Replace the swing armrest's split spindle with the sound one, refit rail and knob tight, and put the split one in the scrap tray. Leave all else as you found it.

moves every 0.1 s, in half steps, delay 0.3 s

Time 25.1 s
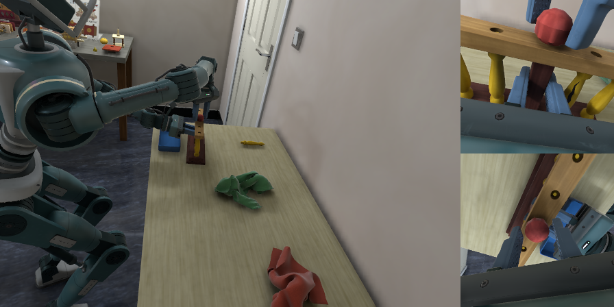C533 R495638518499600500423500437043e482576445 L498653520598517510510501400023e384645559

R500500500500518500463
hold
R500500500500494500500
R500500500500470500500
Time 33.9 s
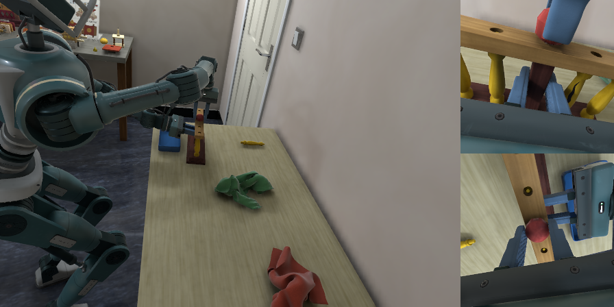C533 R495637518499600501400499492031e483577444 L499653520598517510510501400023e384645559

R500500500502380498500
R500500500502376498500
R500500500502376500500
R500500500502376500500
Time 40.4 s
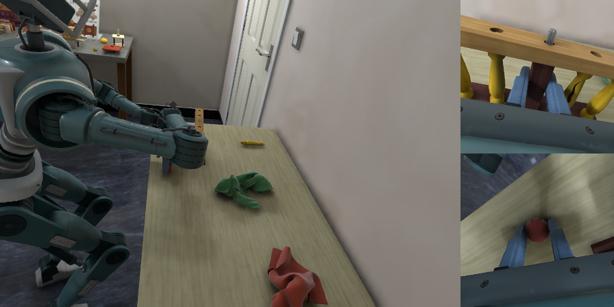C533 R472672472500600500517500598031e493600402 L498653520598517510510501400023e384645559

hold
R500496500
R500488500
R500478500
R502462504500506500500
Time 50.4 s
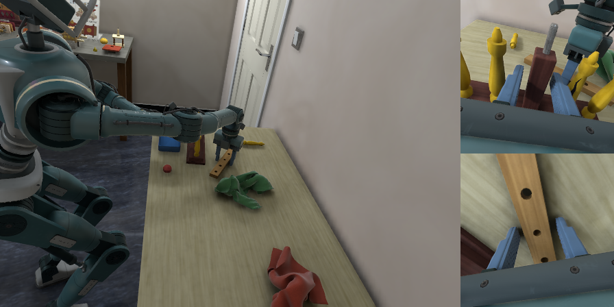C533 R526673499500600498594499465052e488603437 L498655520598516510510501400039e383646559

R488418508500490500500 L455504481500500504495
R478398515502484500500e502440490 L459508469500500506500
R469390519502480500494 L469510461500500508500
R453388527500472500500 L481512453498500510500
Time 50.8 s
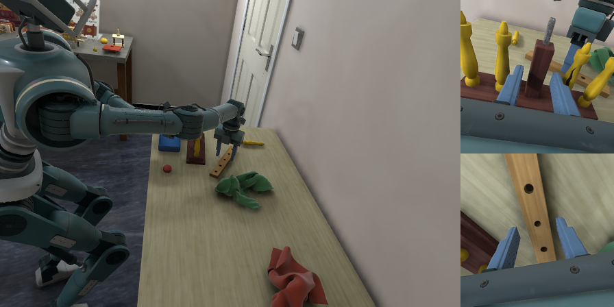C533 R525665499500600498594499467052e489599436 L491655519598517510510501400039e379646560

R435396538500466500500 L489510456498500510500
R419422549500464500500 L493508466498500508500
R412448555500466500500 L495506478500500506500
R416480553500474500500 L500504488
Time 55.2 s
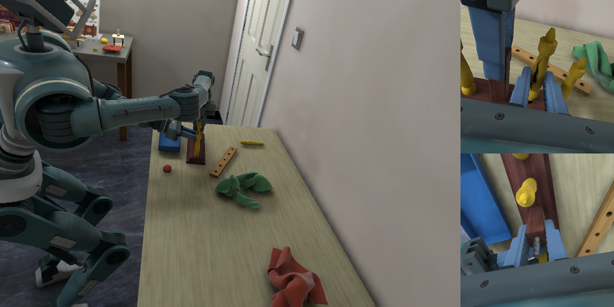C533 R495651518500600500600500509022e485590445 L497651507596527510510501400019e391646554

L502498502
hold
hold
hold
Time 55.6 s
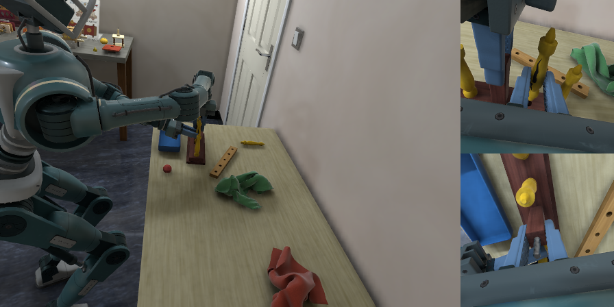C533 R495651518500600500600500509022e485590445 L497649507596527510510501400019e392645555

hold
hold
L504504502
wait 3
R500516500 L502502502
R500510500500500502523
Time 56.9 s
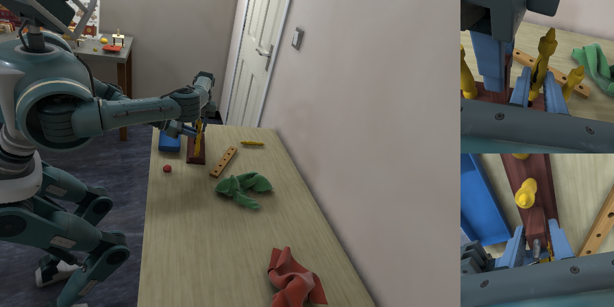C533 R495652518499600500600501509037e485591444 L497650508596527510510501400019e392645555

R500498500
R500492500 L492500498
R500484500 L482500499
R500470500 L466498497
R502454500 L454494495496500502500
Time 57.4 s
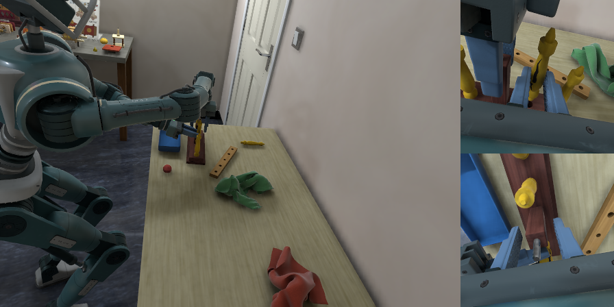C533 R495651518499600500600501509045e485591444 L497649508596527510510501400019e392645555

R508442494500506500500 L446486494486498510500
R520436487500514500500 L446476496473496519500
R541446475500526500500 L454466499457492531500
R563462464500534500500 L464462501445488542500
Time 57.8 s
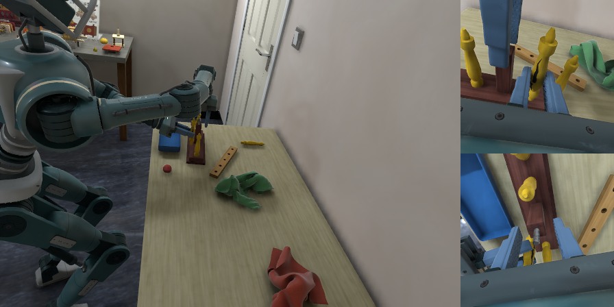C533 R495644518499600500600501509045e485588444 L490648507595529509510499400019e389645557

R586486449498542500500 L470460501438482552500
R600504441498544498500 L470460501436476558500
R596516441500536498500 L470466503438472562500
R583520451500524500500 L470476503442468564500
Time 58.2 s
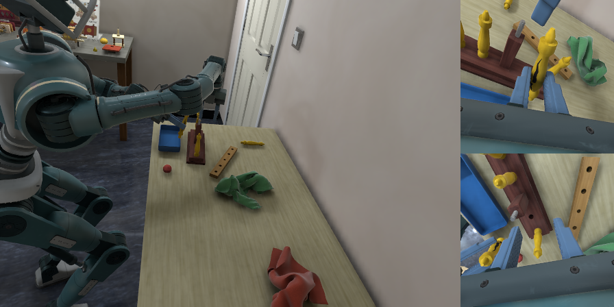C533 R505634512499600500599501489045e486583441 L481641507585552502520471407019e389642560

R557516466500512500500 L470486505448462568500e548450493
R533512481 L470494507454456571500e537424517
R516504490 L468500509462454571500e527412529
L468510509470454571500e519420527
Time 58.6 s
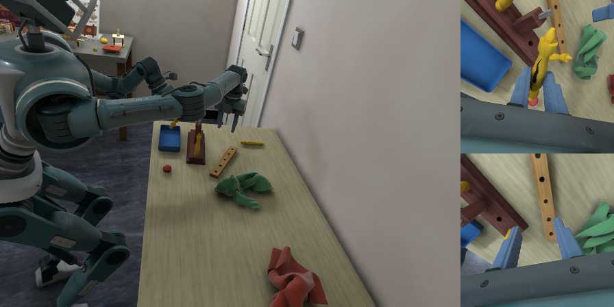C533 R523637501499600500594501466045e488585435 L474635508556582487556451433019e400637556

L468526511478458565500e507436524
L470544513484464555500e497458520
L474558513489474538500e486492514
L480562513495484524500e484516506
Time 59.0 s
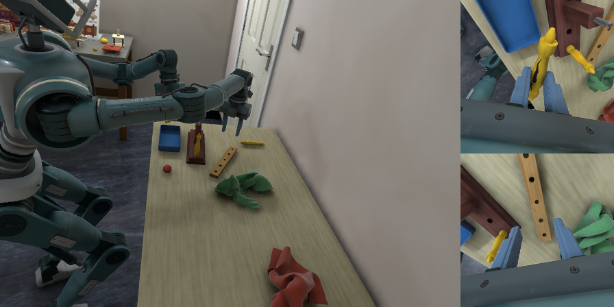C533 R526638499500600500594500466045e489585434 L468636510515596476592477468019e406621561

L486552508e486522502
L492538504
L498520502500500500500
R500500500500502500500 L500506500
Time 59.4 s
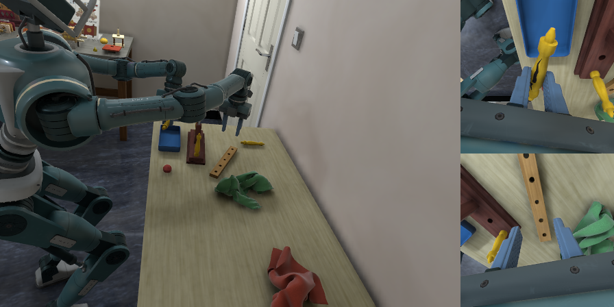C533 R526638499500600500594500466045e489585434 L463647512495596471599500485019e404617563

hold
hold
hold
hold
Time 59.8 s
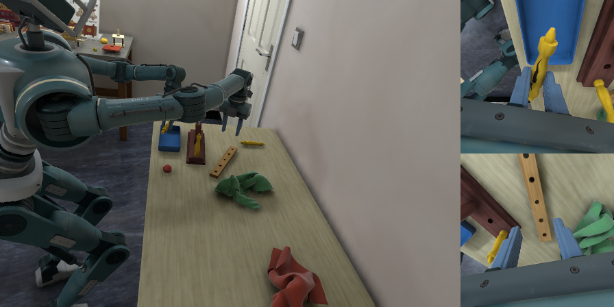C533 R526638499500600500594500465045e489585434 L463651513495596471599500485019e402620564

L500498498
L498498498
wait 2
L500500500
hold
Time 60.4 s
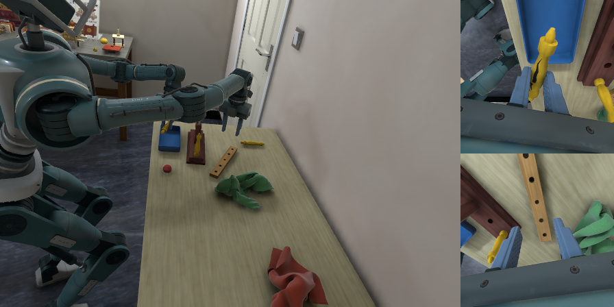C533 R526638499500600500594500465045e489585434 L463650512495596471599500485019e403620564

L500504504
L502510510
L505520520498500500500
L507532532
L507544540
L507552542
L507554534
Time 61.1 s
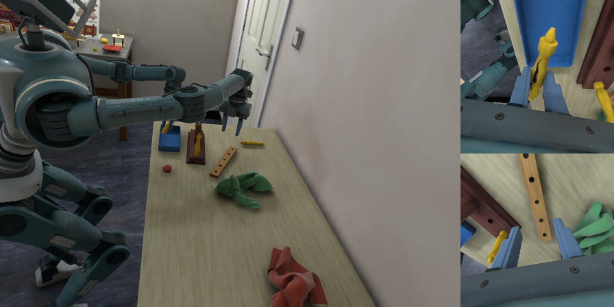C533 R526638499500600500594500465045e489585434 L463652514495595470599500485019e402620564

L505554524498498500500
L502548512
L502542506
L500532500
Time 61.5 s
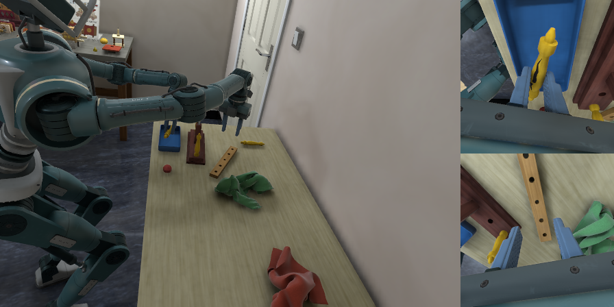C533 R526638499500600500594500465045e489585434 L465663522495595470599500485019e398624565

L500522500
L500510500
L500510500
hold
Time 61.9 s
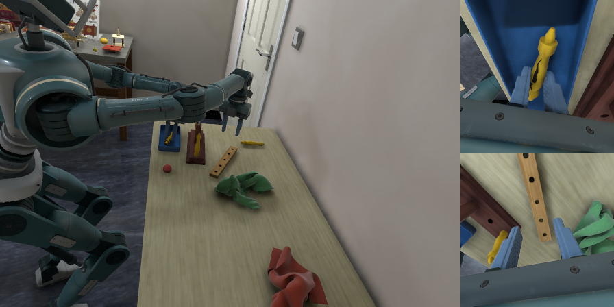C533 R526638499500600500594500465045e489585434 L465672524495595469599500486019e397627564

L500510500502500500500
hold
L500508500
L498504500
L498502500500500500514
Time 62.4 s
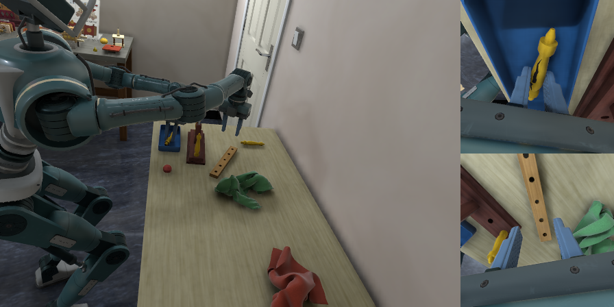C533 R526638499500600500594500465045e489585434 L465672524495595469599500485019e397627564

hold
hold
hold
hold
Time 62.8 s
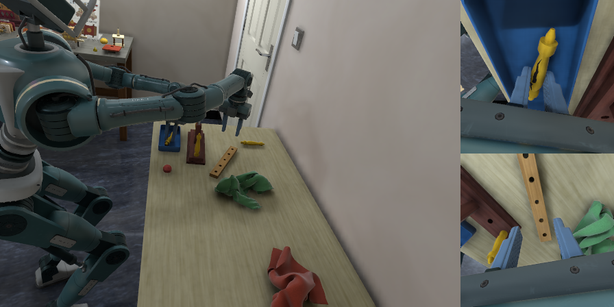C533 R526638499500600500594500465045e489585434 L465672524496595469599500485027e396628564

hold
L500496500
L500486500
L502466500
L502446500
L500424500
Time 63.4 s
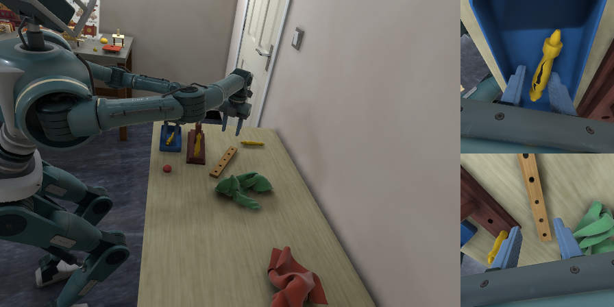C533 R526638499500600500594500465045e489585434 L465671524495595469599500485033e396627564

L500408500
L500400502
L500398500e518436511
L500398500e514418516
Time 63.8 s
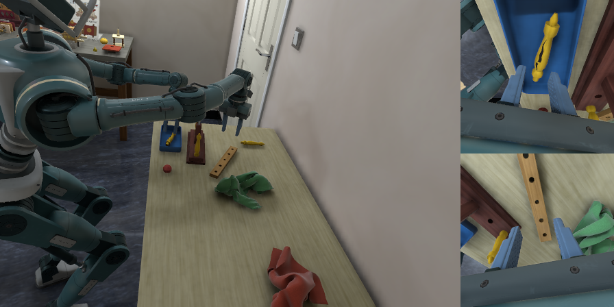C533 R526638499500600500594500465045e489585434 L465659524496595469599500485033e398624565

L500396502e514412512
L500404500e512418506
L500416500e510424502
L500436500e506444500
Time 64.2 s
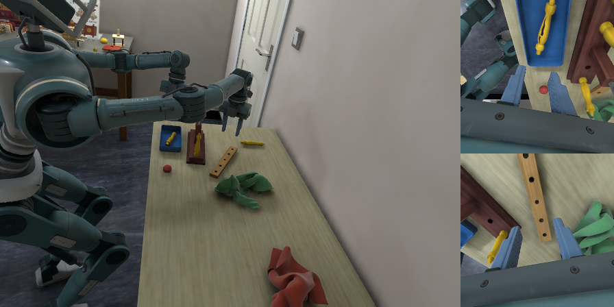C533 R526638499500600500594500465045e489585434 L465637524496595469599500485033e401611568

Re500498500 L500458500500500500500e502462498
L500478500e504476498
hold
hold
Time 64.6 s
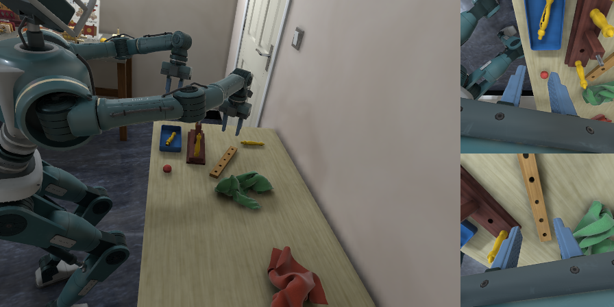C533 R526638499500600500594500465045e489585434 L465621524496595469599500485033e402596569

hold
hold
L500500500 B500500498
B500501493
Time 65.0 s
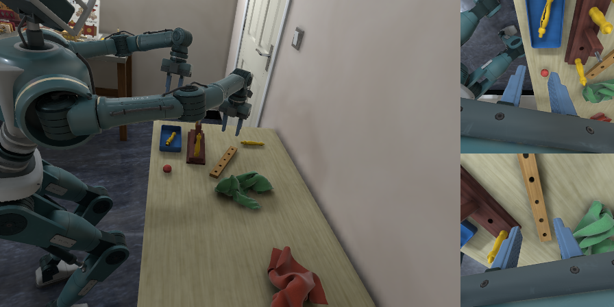C533 R526638499500600500594500465045e489584434 L465619524495595469599500485033e403593569

B501503485
B502505476
B503507467
B503508459
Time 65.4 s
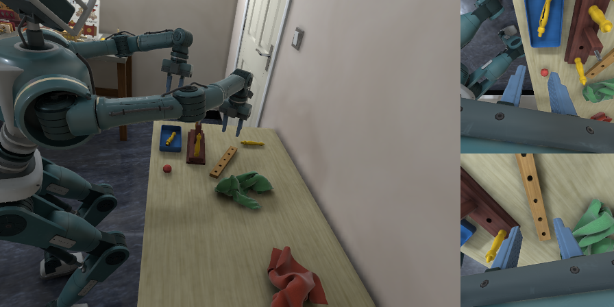C533 R526638497500600500593500464045e488584433 L466619523495595469599500484033e403593569

B503509452
B504510445
B505511439
B505513433
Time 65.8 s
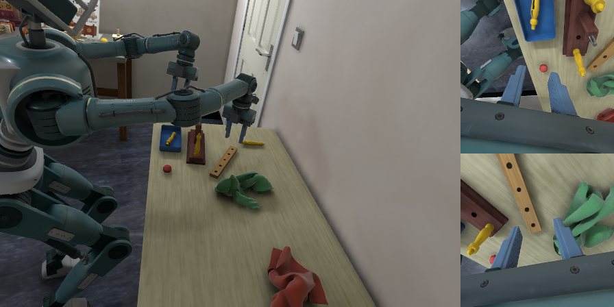C533 R530638485500600500589500455045e486584426 L472619517492595470597500474033e413593568

B505514428
B506514423
B506515419
B507516416
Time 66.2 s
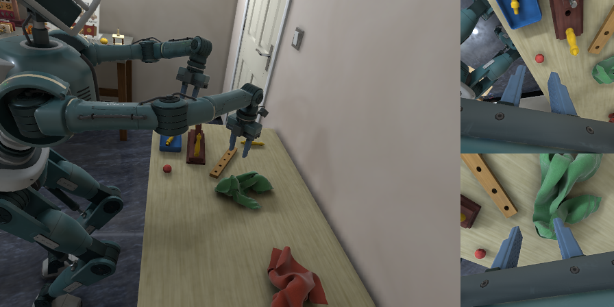C533 R533638462500600500579500439045e479584412 L482619503487595472590500457033e432593565

B507516415
R500500502 B507516414
B506516413
B506516414
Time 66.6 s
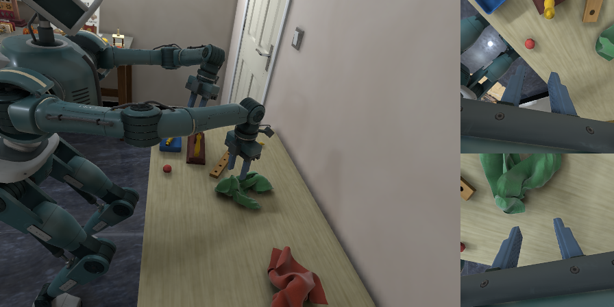C533 R530638431500600500563500422045e467584396 L490619484480595476578500437033e456593556

B507516415
B507515417
B506515420
B506514424
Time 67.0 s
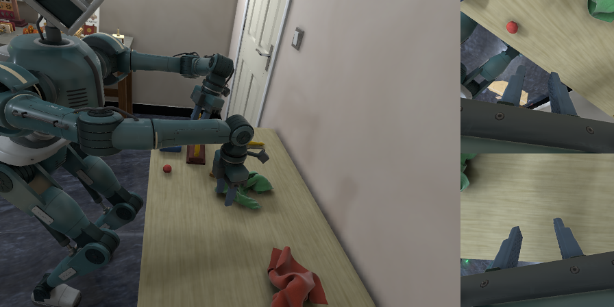C533 R518638397500600500539500408045e445584380 L494619459474595482557500418033e483593535

B505514429
B505512434
B504511440
B504510447
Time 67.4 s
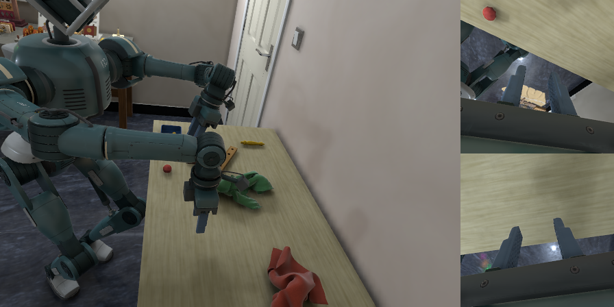C533 R503638376500600500520500402045e431584374 L492619441471595488540500408033e495593520

B504509454
B503508461
B502506469
B501504477
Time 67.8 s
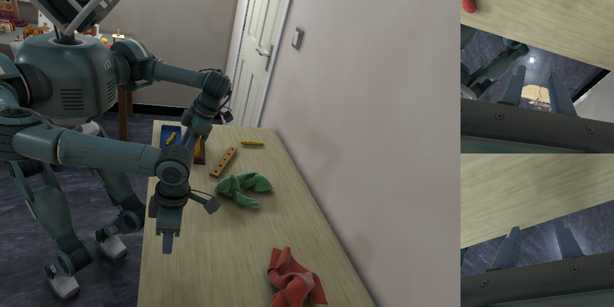C533 R488638360500600500503500400045e415584370 L488619426470595493524500403033e505593502

B501502486
hold
hold
hold
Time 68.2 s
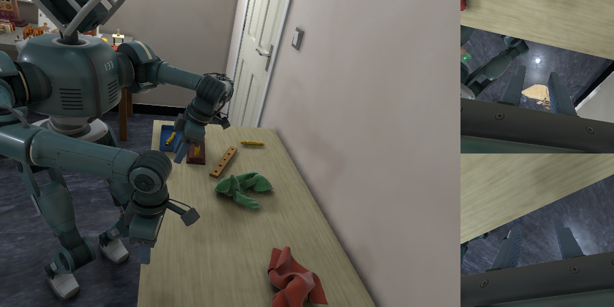C533 R480638353500600500495500400045e407584370 L485619419469595495516500401033e509593493

L504502510 B500500499
L513506522500500500511
L527514545
L542520569
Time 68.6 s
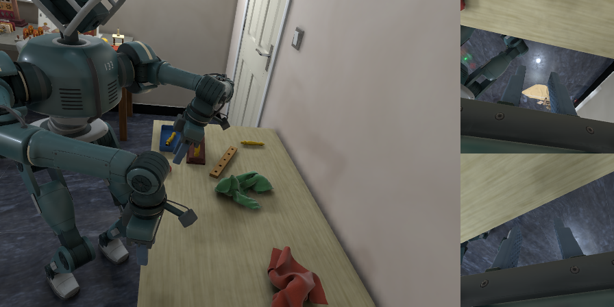C533 R479638353500600500494500400045e406584370 L485619419469595495515500401033e509593492

L555528590
L563530604
L565532610e506514616
L565532612e497506612
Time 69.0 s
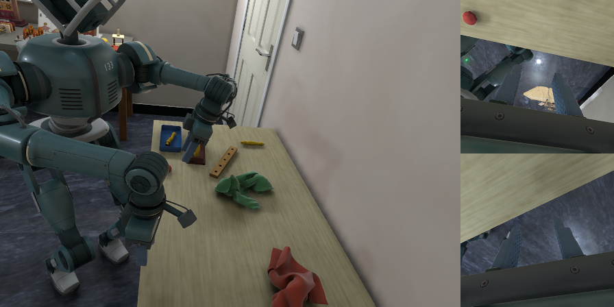C533 R479638353500600500494500400045e406584369 L491623430469595495515500401044e512596500

L568534614
L570534614
L569532612
L567532612
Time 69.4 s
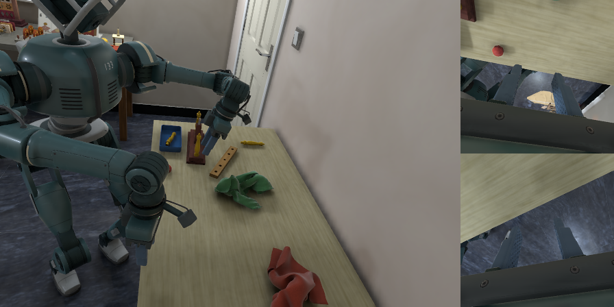C533 R479638353500600500494500400045e406584369 L507630455469595495515500401044e513600529

L565534610
L565534610500498500500
L565532608
L567532610
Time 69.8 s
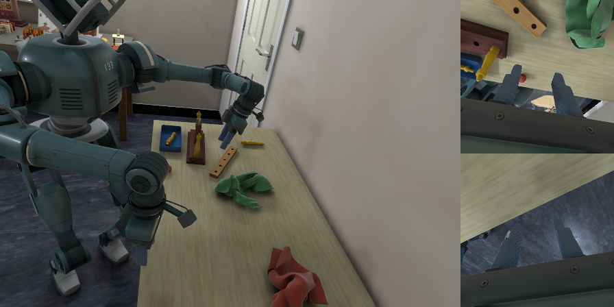C533 R479638353500600500494500400045e406584369 L520636476469595495515500401044e509600544

L567534612502500498500
L570534614
L569534612
L567534612500498498500
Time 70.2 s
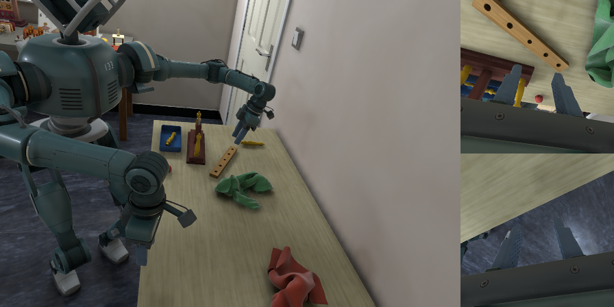C533 R479638353500600500494500400045e406584369 L534643499469595494516499401044e503600557

L567534612e496496506
L565532608e510498490
L561528594
L550524578502500498500
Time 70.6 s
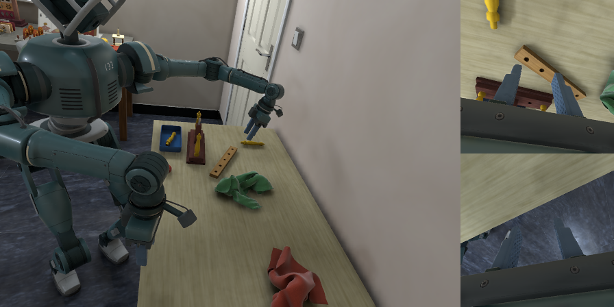C533 R479638353500600500494500400045e406584369 L548650522470595494517499401044e499599562

L536516555
L521510531
L510504512
hold
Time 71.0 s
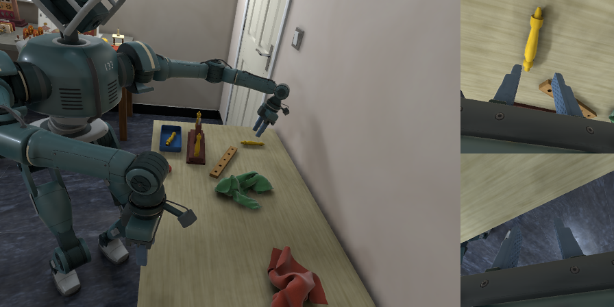C533 R479638353500600500494500400045e406584369 L560656543470595494518500402044e502600558

hold
hold
L496506498
L490516496
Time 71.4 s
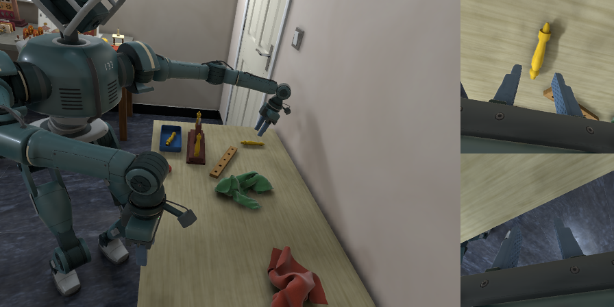C533 R479638353500600500494500400045e406584369 L561657544471595495517500402044e503601557

L484528496500498500500
L482536497
L482544497
L484550498
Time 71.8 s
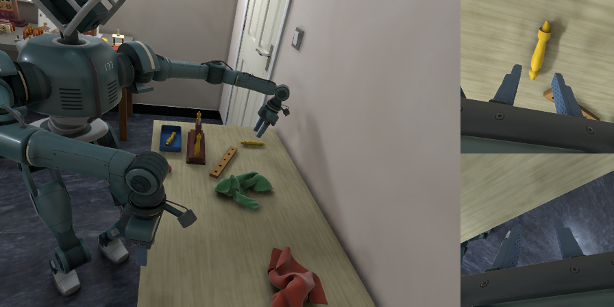C533 R479638353500600500494500400045e406584370 L560659544471595495517500402044e502601558

L492544498
L496534498
L500522500
L500516500
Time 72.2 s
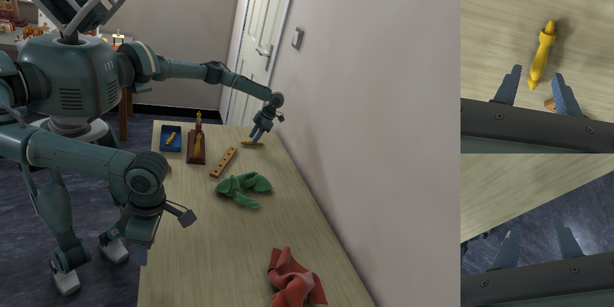C533 R479638353500600500494500400045e406584370 L556668543471595495518500402044e500602561

hold
hold
L500500502500500500460
L500500502500500500460
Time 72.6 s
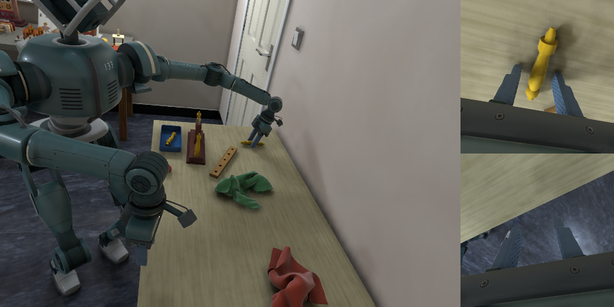C533 R479638353500600500494500400045e406584370 L556673543471595495518500402044e500604560

L500500500500500500461
hold
hold
hold
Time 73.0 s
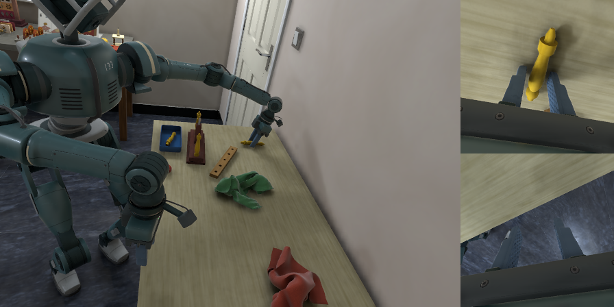C533 R479638353500600500494500400045e406584369 L556673543471596495518500402026e500604560

hold
L500494500
L500486500
L500468500
L500450500
